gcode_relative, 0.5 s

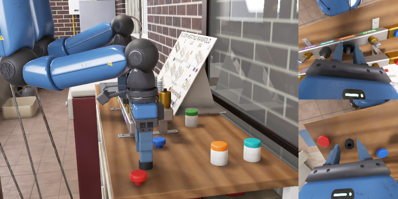R 366 -370 943, 0 0 -100, 1 100 0, 52. L 373 38 990, 0 0 -100, 43 90 0, 33. Base. Camera 245 -1114 1261, 17 95 -25, 98 -19 -2

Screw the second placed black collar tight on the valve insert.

T2 G91 G1 X0.0 Y0.0 Z-0.3 A0.0 B0.0 C-59.6 S1.4
